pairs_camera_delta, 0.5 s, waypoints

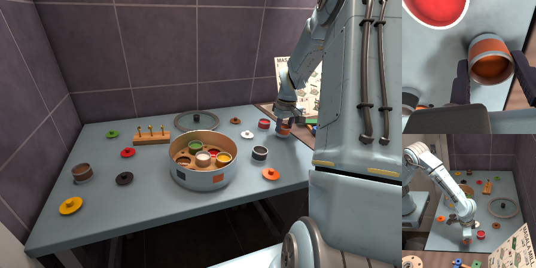R 301 -21 712, -1 84 54, 92 -21 33, 47. Camera 402, 0 -85 -53

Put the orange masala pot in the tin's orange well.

position x=-60 y=-18 z=-68 rotation rx=+0.0 ry=-0.1 rz=-0.1 grip=-9
